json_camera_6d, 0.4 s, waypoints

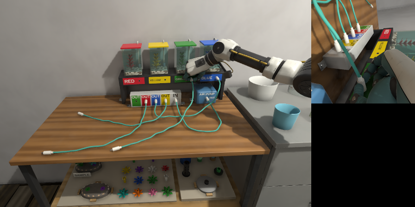R 166 -115 915, -11 39 92, -98 14 -17, 1, tips 24 35 106, 19 55 108, 7 45 63, -10 43 56, -22 42 50. Base. Camera 466, -4 -88 -48
{"arm": {"position": [0.166, -0.115, 0.915], "rotation": [0.191, 0.913, -0.362, -0.976, 0.135, -0.174], "gripper": 0.001, "thumb": [0.024, 0.035, 0.106], "index": [0.019, 0.055, 0.108], "middle": [0.007, 0.045, 0.063], "ring": [-0.010, 0.043, 0.056], "little": [-0.022, 0.042, 0.050]}, "base": [0.000, 0.000, 0.000]}

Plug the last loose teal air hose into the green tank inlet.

{"arm": {"position": [0.167, -0.117, 0.916], "rotation": [0.189, 0.916, -0.354, -0.976, 0.136, -0.169], "gripper": 0.002, "thumb": [0.024, 0.032, 0.106], "index": [0.019, 0.057, 0.108], "middle": [0.007, 0.045, 0.063], "ring": [-0.010, 0.044, 0.056], "little": [-0.022, 0.042, 0.050]}, "base": [0.000, 0.000, 0.000]}
